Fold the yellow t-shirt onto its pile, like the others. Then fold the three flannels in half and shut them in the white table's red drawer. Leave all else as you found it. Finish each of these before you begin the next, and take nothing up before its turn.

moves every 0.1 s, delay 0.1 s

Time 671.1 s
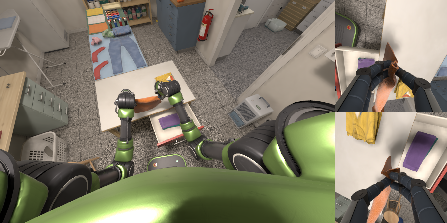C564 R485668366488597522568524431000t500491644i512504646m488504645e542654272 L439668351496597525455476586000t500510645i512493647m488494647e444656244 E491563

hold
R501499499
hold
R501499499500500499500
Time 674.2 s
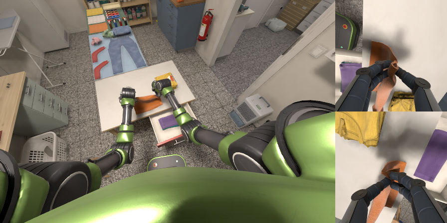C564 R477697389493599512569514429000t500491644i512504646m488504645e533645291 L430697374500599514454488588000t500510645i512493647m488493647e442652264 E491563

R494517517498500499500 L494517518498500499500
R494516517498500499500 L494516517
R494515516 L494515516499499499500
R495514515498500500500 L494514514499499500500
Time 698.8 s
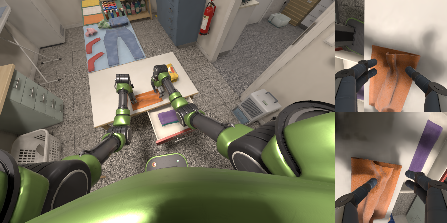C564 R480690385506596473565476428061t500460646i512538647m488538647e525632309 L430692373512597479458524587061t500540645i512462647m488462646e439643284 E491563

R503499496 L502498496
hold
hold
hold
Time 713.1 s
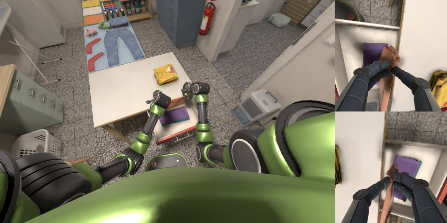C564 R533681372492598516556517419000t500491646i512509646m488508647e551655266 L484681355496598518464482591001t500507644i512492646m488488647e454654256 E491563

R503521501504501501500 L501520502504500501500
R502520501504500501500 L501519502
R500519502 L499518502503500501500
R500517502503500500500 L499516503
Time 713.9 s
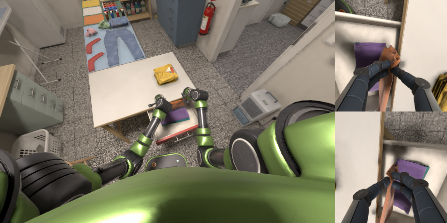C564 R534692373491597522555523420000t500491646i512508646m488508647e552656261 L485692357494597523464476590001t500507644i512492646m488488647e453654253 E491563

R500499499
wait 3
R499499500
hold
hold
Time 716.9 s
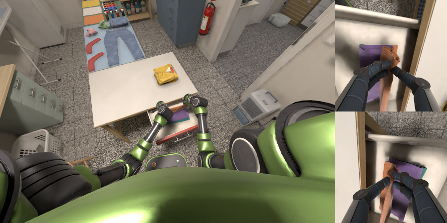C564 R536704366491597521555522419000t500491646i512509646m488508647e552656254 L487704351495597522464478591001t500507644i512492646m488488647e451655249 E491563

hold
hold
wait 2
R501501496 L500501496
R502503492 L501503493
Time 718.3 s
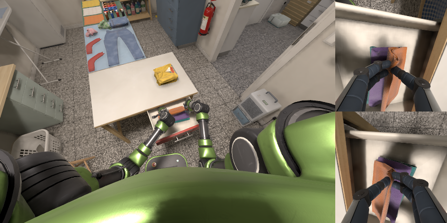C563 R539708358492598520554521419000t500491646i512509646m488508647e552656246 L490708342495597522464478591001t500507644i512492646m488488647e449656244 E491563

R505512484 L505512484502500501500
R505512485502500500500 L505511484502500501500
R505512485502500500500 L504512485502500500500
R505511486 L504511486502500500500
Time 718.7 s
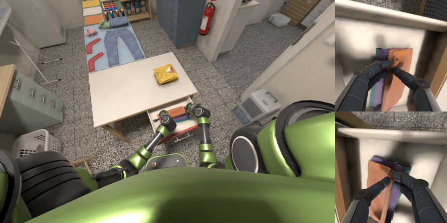C563 R540712353491597523554524420000t500491646i512508646m488508647e552655240 L492712338494597524464476590001t500507644i512492646m488488647e447656241 E491563

R504511486502500501500 L504511487502500500500
R504511488 L504510488
R503510490 L503510490
R503508491501500500500 L502508491501500500500
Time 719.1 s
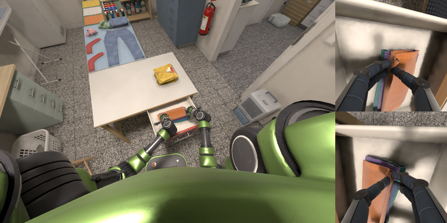C563 R542716349490596524554526420000t500491646i512508646m488508647e551655236 L493716334494596526464474590001t500507644i512492646m488488647e446656239 E491563

L501506494
R501502496
hold
hold
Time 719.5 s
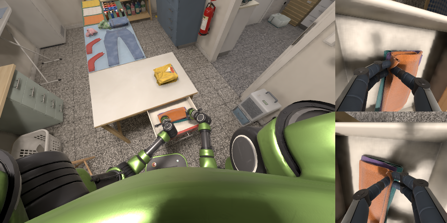C563 R543718347490596525554527420000t500491646i512508646m488508647e550654234 L494718332494596527464473589001t500507644i512492646m488488647e445656239 E491563

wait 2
Rt500526485i500482492m500480490 L500499499499500500500t500479488i500517492m500519491
R500499499498500499500t500512493i500493496m500492495 L500499498498500500500t500492495i500506497m500509496
R501499498497500499500t500495498i500506499m500506498 L500498498497500500500t500507500i500494500m500498499
R501499498496500498500t500489499i500510500m500511499 L500498498496500499500t500512502i500489501m500494500
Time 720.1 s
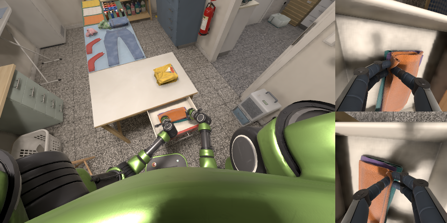C563 R543718347490596525554526420001t500491646i512509646m488508647e551654234 L494718332494596526464474590001t500508644i512492646m488487647e446656239 E491563

R501499498496500499500t500488500i500511501m500512500 L501498498496500499500t500513502i500488501m500494500
R500498499497500499500t500490501 L501499498496500499500t500511502m500495500
R500498499498500499500t500497501i500503501m500503501 Lt500504500i500497500m500498500
Lt500499500
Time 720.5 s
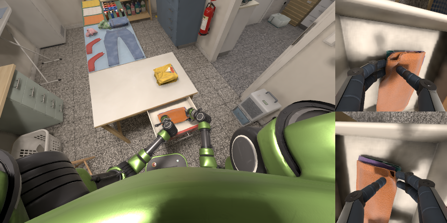C563 R543718347492597521555522419022t500480645i512519646m488519646e551655236 L494718331494597522464478591023t500521646i512481647m488481647e446656240 E491563

Lt500498500i500501500
Rt500501500m500499500
hold
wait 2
R500499498498500500500 L500499498498500499500
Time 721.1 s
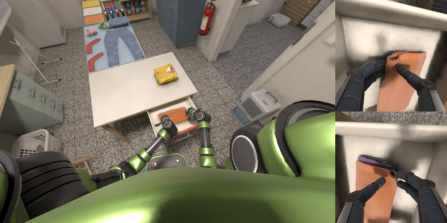C563 R543718347492598520555521419023t500480646i512519647m488520647e551655236 L494718331495598520464479591023t500520646i512481647m488480647e446656240 E491563

R500499497495500499500 L500498497496500498500
R500498496493500498500 L501497496494500497500
R500498494492500498500 L501497495492500497500
R501497493491500497500 L502497493491500496500
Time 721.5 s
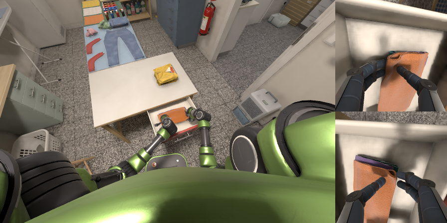C563 R543718346493599515555516418023t500480646i512519647m488520647e551655237 L494718330497599516463484592023t500520646i512481647m488480647e446656240 E491563

R502496491491500497500 L503496491491500496500
R503495490490500497500 L503495490491500497500
R503494490491500497500 L503493490491500497500
R502489494493500498500 L502489493493500498500
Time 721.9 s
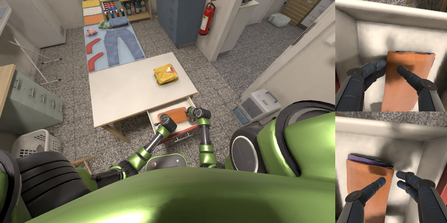C563 R544717343496600505555506417023t500480646i512519647m488519647e551655239 L495717327500600506463495593023t500520646i512481647m488480647e447656241 E491563

R501482497 L500483497
R500475501498500499500 L499476500
R499470502 L498471503
R498469504500500500500 L498469504
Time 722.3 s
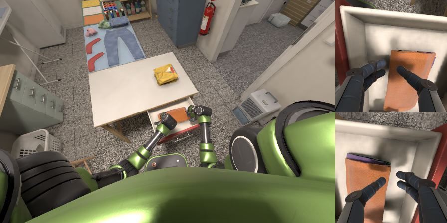C563 R544711342498600500555501417023t500480646i512519647m488519647e552655241 L496711326502600501463500593023t500520646i512481647m488480647e447656242 E491563

R498470504501500501500 L498470505501500500500
R497472505502500501500 L498472505502500501500
R497473505 L497473505502500501500
R497474506502500500500 L497475506502500501500
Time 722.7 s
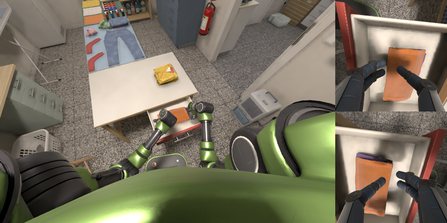C563 R544702344497600501555502417023t500480646i512519647m488519647e552656243 L495702328501600502463498593023t500520646i512481647m488480647e448656243 E491563

R497476506502500501500 L497476506502500501500
R497478507503500501500 L497478506503500501500
R497480507 L497480506
R498481506502500500500 L497481506
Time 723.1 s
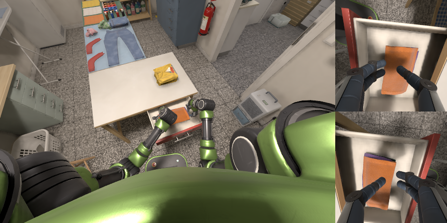C563 R543695346497600503555505417023t500480646i512519647m488519647e552656244 L494695330500600505463496593023t500520646i512481647m488480647e449656244 E491563

R498483506502500500500 L497483506502500500500
R498485505 L497485505
R498488505 L498488505502500501500
R498491503501500501500 L498492503
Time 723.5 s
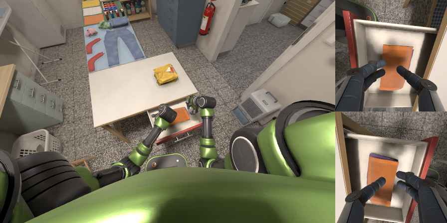C563 R542690348496600505555506417023t500480646i512519647m488519647e552656247 L493689333500600507463494593023t500520646i512481647m488480647e450656245 E491563

hold
hold
hold
L500499499
hold
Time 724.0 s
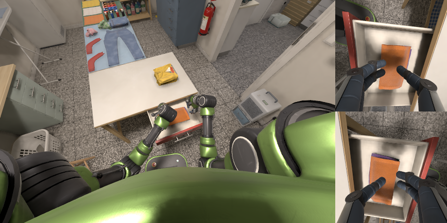C563 R542688349496600506555507417023t500480646i512519647m488519647e552656248 L493688333499600507463493593023t500520646i512481647m488480647e450656246 E491563

R500499500t500496500i500503500m500503500 Lt500495500i500504500m500504500
R504498502t500488500i500512500m500512500 L503499495501500499500t500494500i500505500m500505500
R509495505501499499500t500482500i500518500m500518500 L507499490502501499500t500494500m500505500
R514493508 L511500485502502499500t500494500i500505500m500505500
R517491510 L514500482503502500500t500494500i500505500m500505500
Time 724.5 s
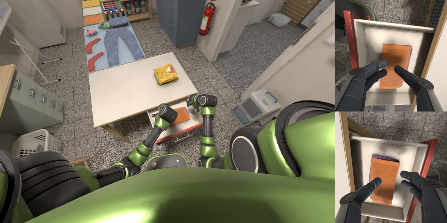C563 R544687350496600506556507417047t500467646i512531647m488531647e552656249 L494688332500600508463492593013t500515646i512485647m488485647e450656245 E491563

R519491512501499500500 L515500480503502500500t500494500i500505500m500505500
R520490512 L516500479503502499500t500494500i500505500m500505500
R521490513501499500500m500501500 L517501477504503499500t500495500i500505500m500505500
R522489514501498499500 L518501476504503499500i500505500m500505500
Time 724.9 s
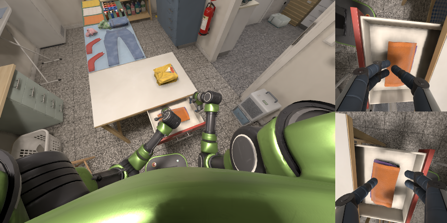C563 R550685354496600507557508418058t500462646i512537647m488537647e552656253 L499688326501599512466489593000t500508646i512491647m488490647e448656242 E491563

R523489514501498499500 L519501474504503499500t500498499i500501499m500501499
R524489514502498499500 L520501474504503499500t500492496i500506497m500506497
R524490514 L521502473505503499500t500484491i500512494m500513494
R523491513502499499500 L521503472505503499500t500477485i500519491m500519491
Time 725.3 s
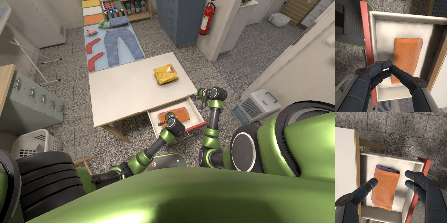C563 R557681359496600508558509419059t500462646i512537647m488538647e553656259 L506688318502599517469485594000t500503644i512494645m488494646e446656239 E491563

R521492513502498499500 L522503470506504499500t500483490i500514494m500514494
R520494511 L522504470507504499500t500490495i500508497m500508497
R519495511 L523505469508504500500t500497499i500502499m500502499
R519496510501499499500 L523507469508503500500t500502501i500498501m500498501
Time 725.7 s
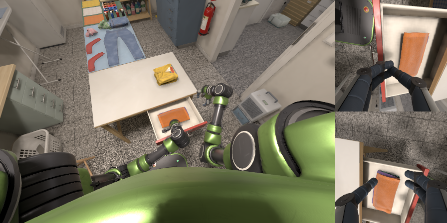C563 R564679363497599510560510420059t500462646i512537647m488538647e555655265 L513690310503597523472478594000t500501643i512497645m488497645e444656237 E491563

R519496510501499499500 L523509469508503500500
R519496510501499499500 L523511470508503500500t500501500m500499500
R518496510501499499500 L522512471508504500500
R517496509501499499500 L521514472508504499500
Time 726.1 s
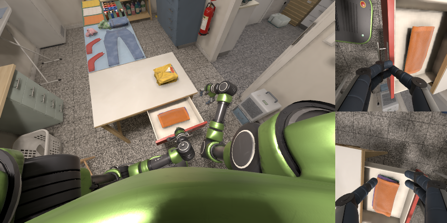C563 R570678367497599511561510421059t500462646i512537647m488538647e557655269 L520693300504595532476470592000t500503644i512495646m488495646e442656236 E491563

R516497508501499499500 L521517474506503499500
R515497508501499499500 L521521477504502499500
R515497508501499499500 L522527479
R514497507501499499500 L521534481
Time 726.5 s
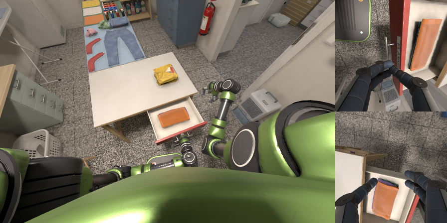C563 R576678370498599512562510422059t500462646i512537647m488538647e559654273 L527698293505592538478464591000t500503644i512495646m488495646e444656236 E491563

R512497506501499499500 L519538484
R511497505501499499500 L516540487500500500500
R509498504 L511539492m500501500
R508498503501499499500 L508537496t500499500
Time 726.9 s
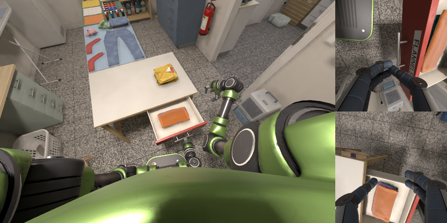C563 R580677372499599512563510423059t500462646i512537647m488538647e561653276 L534711288505592539478463590000t500503644i512495646m488495646e449656237 E491563

R507498503 L504534499
R506498502501499499500 L502532501
R505499502 L500531502
R503499501 L500529504
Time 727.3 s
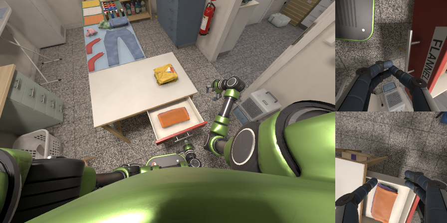C563 R582677374500599513563511423059t500462646i512537647m488538647e562652278 L535722288505592539478463590000t500503644i512495646m488495646e453656238 E491563

R502499500 L499526505
R502499500501500499500 L499523505t500499500i500501500
L498516503
hold
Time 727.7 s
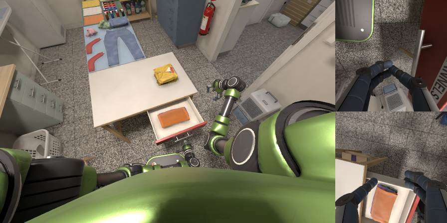C563 R583677374500599514564511424059t500462646i512537647m488538647e562652278 L535730290505592538478463591000t500503644i512495646m488495646e456655238 E491563

L499503500
Li500501499
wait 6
L497500503501500500500
L495501508502500501500
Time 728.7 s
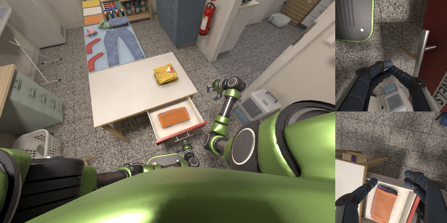C563 R583677374500599514564511424059t500462646i512537647m488538647e562652278 L535732290505592538478464591000t500503645i512495646m488495646e457655238 E491563

L494501512
L493500514503500501500
L493500514
L492500515503500500500
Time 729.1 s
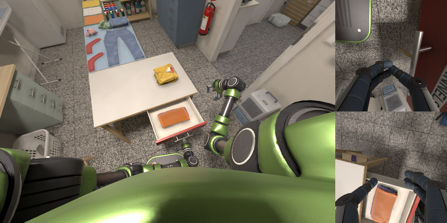C563 R583677374500599514564511424059t500462646i512537647m488538647e562652278 L534732293505592540479462590000t500503645i512495646m488495646e456655239 E491563

L492500517503500500500
L492500519503500500500
L491500522503500500500
L490500524503500500500
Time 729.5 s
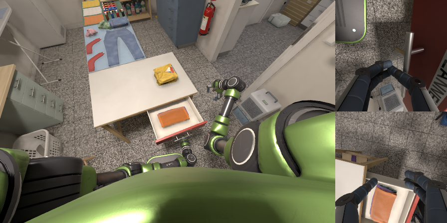C563 R583677374500599514564511424059t500462646i512537647m488538647e562652278 L532732299504590543479459589000t500501644i512494646m488494646e456655240 E491563

L489501525504500500500
L489501526504500501500
R499499499 L489501526504500501500
L489500527504499501500t500502500
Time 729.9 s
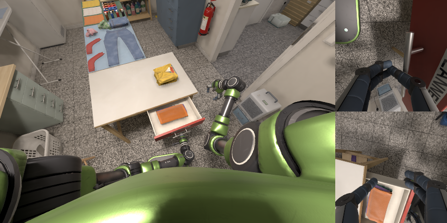C563 R583677374500599514564511424059t500462646i512537647m488538647e562652278 L529732306504588546479455587000t500500644i512494646m488494646e455655240 E491563

L489500527504499500500i500501499
L488500529504499500500
L488500529504500500500i500501500
L488500530504500501500t500503501
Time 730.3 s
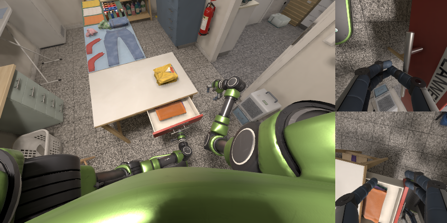C563 R583677374500599514564511424059t500462646i512537647m488538647e562652278 L525732314503586550479451585000t500500643i512493646m488494646e455655242 E491563

L488500530504500501500
L488500530504499501500
L488500530504499501500
L488500530504499501500
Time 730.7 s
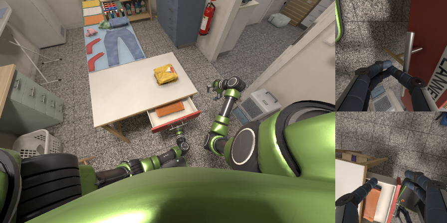C563 R583677374500599514564511424059t500462646i512537647m488538647e562652278 L522733323502584554480447583000t500500643i512493646m488494646e456655243 E491563

L488500530504500501500
L488500529504500501500
L488500529504500501500m500501499
L488500529504499501500
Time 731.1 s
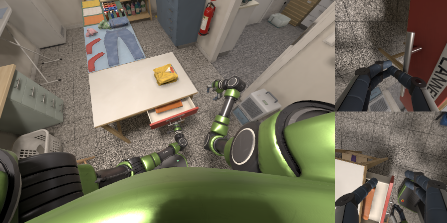C563 R583677374500599514564511424059t500462646i512537647m488538647e562652278 L518733332500582558480444580000t500501643i512493646m488494646e458655246 E491563

L489500528504499501500
L489500527504499501500
L490499526503500501500
L490499525503500501500
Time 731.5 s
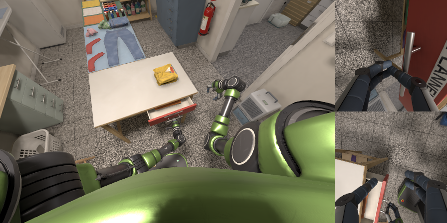C563 R583677374500599514564511424059t500462646i512537647m488538647e562652278 L515733341499579561480440577000t500501643i512493646m488493646e460654249 E491563

L490499525503499501500
L491499524503499501500
L491499523503499501500
L492499521
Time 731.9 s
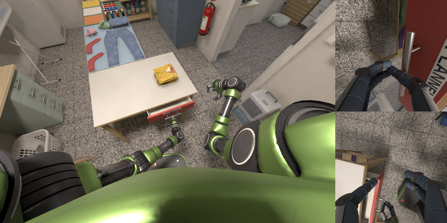C563 R583677374500599514564511424059t500462646i512537647m488538647e562652278 L512733348497577564481437575000t500501643i512493646m488493646e462653253 E491563

L492499520503500500500
L493499518502500501500
L493499517502500501500
L494499515t500503501
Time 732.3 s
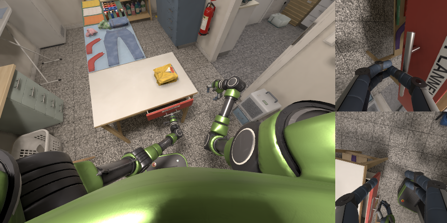C563 R583677374500599514564511424059t500462646i512537647m488538647e562652278 L510733354496575566481435573000t500501643i512493646m488493646e464652256 E491563

L496499511501500500500
hold
hold
hold
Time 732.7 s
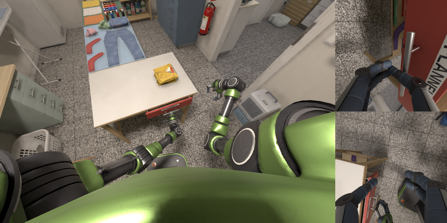C563 R583677374500599514564511424059t500462646i512537647m488538647e562652278 L508733357496574567482433572000t500501643i512493646m488493646e465651259 E491563

hold
L499498503
L498498505
L497498508
L497498509
